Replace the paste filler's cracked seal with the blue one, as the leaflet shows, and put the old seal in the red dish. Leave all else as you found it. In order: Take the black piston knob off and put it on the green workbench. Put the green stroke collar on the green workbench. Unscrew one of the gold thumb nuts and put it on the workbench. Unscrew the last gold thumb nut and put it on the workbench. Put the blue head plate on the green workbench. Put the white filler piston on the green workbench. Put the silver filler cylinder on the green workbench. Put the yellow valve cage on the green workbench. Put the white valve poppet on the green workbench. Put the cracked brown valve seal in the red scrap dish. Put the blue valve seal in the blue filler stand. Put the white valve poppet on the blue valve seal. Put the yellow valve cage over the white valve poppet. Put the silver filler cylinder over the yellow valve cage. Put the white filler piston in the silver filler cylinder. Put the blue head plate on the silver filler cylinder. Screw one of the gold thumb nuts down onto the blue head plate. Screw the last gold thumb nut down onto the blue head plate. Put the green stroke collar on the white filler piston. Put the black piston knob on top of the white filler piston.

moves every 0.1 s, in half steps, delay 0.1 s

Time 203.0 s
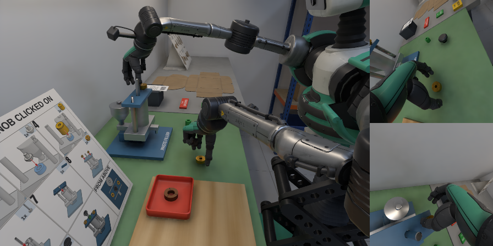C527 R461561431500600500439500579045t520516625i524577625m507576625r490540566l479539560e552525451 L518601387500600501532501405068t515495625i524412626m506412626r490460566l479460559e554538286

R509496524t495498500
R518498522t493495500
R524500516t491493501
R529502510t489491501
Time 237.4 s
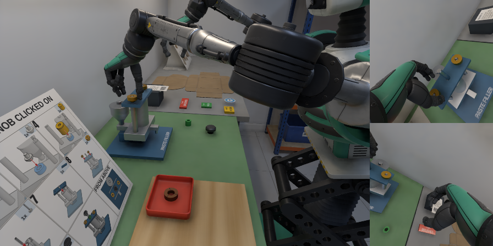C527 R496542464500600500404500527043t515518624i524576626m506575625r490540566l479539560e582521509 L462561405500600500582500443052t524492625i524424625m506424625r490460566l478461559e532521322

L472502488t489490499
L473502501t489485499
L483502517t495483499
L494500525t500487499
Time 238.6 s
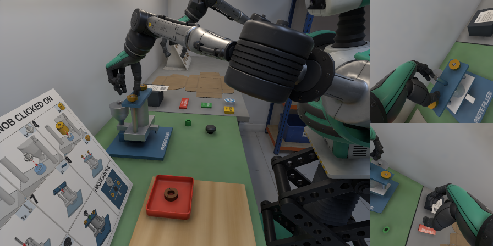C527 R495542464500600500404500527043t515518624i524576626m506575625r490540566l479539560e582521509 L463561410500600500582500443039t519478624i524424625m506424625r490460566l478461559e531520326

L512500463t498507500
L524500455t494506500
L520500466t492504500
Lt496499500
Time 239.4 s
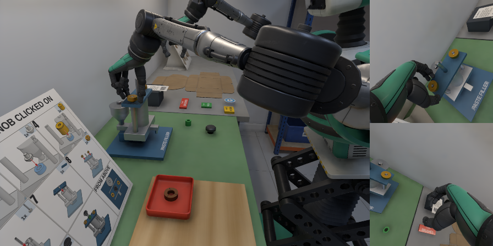C527 R495542464500600500404500527043t515518624i524576626m506575625r490540566l479539560e582521509 L467561402500600500582500443045t515484625i524424625m506424625r490460566l478461559e534521317

L479498507t500499500
L459498515e485498536
L459500509e488498531
L467498501
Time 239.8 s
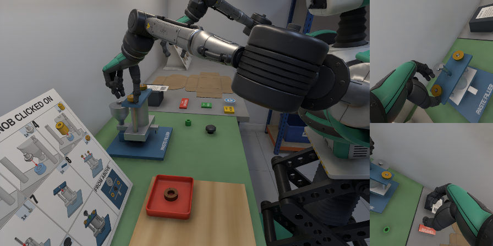C527 R495542464499600500404499527043t515518624i524576626m506575625r490540566l479539560e582521509 L461561403500600500582500443053t514493625i524424625m506424625r490460566l478461559e532521322

L474500502t501488499
L481500512t503486499
L492500524t504486499
L502498531t505490499
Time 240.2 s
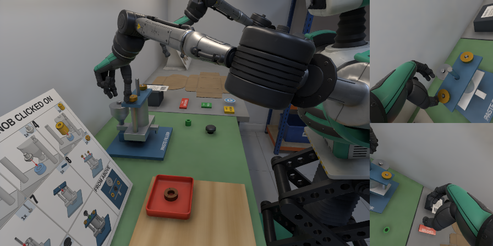C527 R495542464500600500404500527043t515518624i524576626m506575625r490540566l479539560e582521509 L456561404500600500582500443045t511484624i524424625m506424625r490460566l478461559e531521324

L514498531t507493500
L522498529t508499500
L527500519t507504501
L525500509t504506501
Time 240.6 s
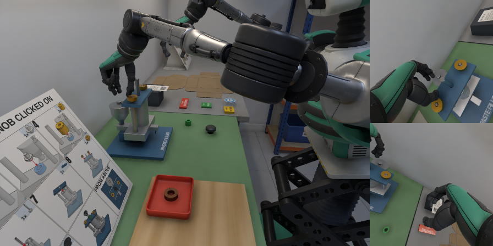C527 R495542464500600500404500527043t515518624i524576626m506575625r490540566l479539560e582521509 L459561410500600500582500443035t517474623i524424625m506424625r490460566l478461559e530521328

L520498495t498506501
L514498486t496506501
L506500480
L496500470t494506501e506500480
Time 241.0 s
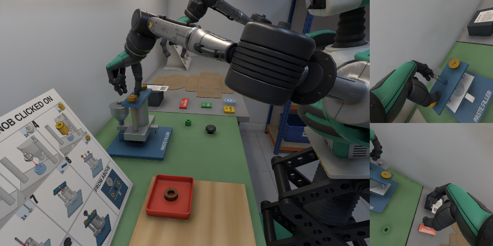C527 R495542464500600500404500527043t515518624i524576626m506575625r490540566l479539560e582521509 L463561409500600500582500443039t520478624i524424625m506424625r490460566l478461559e531520325

L485500467t493506500e505500485
L477500467t489506500e502502490
L471502473t485504500e497504500
L466502480t484499500
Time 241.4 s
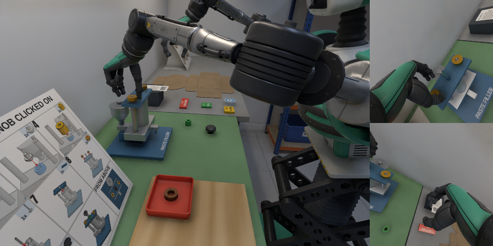C527 R496542465499600500404499527043t515518624i524576626m506575625r490540566l479539560e582521509 L462561405500600500582500443052t527491625i524424625m506424625r490460566l478461559e532521323

L469502497t483488499
L480502517t490483499
L497500528t496488498
L509498530t500492499
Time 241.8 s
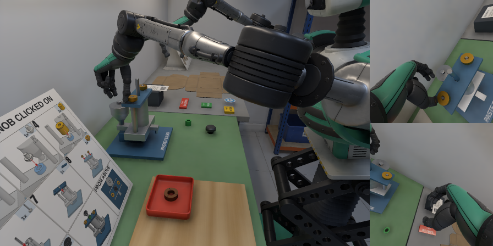C527 R495542463500600500404500527043t515518624i524576626m506575625r490540566l479539560e582521509 L456561405500600500582500443044t507484624i524424625m506424625r490460566l478461559e531521325

L518498524t504496500
L524500519t507500501
L527500513t510504502
L527502505t511509503
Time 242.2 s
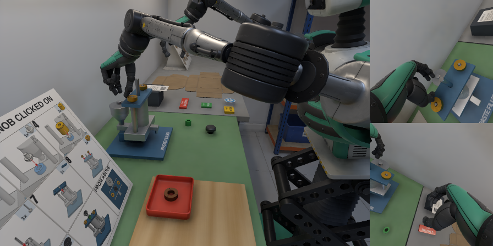C527 R495542464500600500404500527043t515518624i524576626m506575625r490540566l479539560e582521509 L460561410500600500582500443032t506472622i524424625m506424625r490460566l478461559e530521328

L520502489t509512503
L510500476t506513502
L501500469t501511501
L491500467t498511500
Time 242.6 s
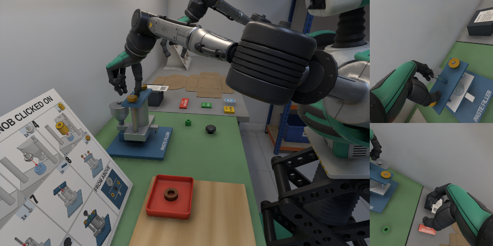C527 R495542464500600500404500527043t515518624i524576626m506575625r490540566l479539560e582521509 L463561408500600500582500443040t522479624i524424625m506424625r490460566l478461559e531520325

L482502470t493509500
L474502473e501500496
L471502481t486499500
L472500494t485490500
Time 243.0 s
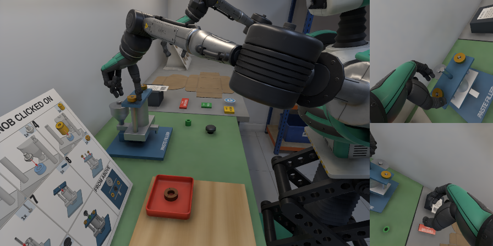C527 R496541464499600500404499527043t515518624i524576626m506575625r490540566l479539560e582521509 L460561404500600500582500443059t524498624i524424625m506424625r490460566l478461559e532521323

L479502509t488484500
L490500524t495483500
L505498531t500487500
L515498530t504490500
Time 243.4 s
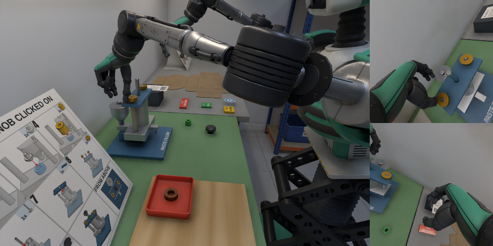C527 R495542464500600500404500527043t515518624i524576626m506575625r490540566l479539560e582521509 L457561406500600500582500443042t505482624i524424625m506424625r490460566l478461559e530521327

L524498525t508495500
L528500518t511501501
L525500506t511506501
L521500493t508509501
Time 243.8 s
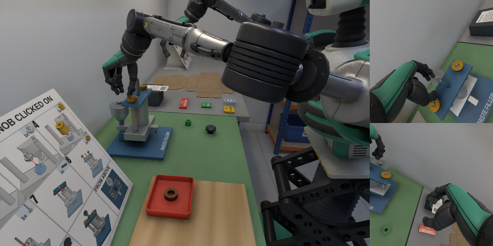C527 R495542464500600500404500527043t515518624i524576626m506575625r490540566l479539560e582521509 L461561410500600500582500443034t513473623i524424625m506424625r490460566l478461559e530521328

L512500480t504508501
L508500473t501508501
Re499500499 L513500462t498508501e515494464
L524500455t494508501
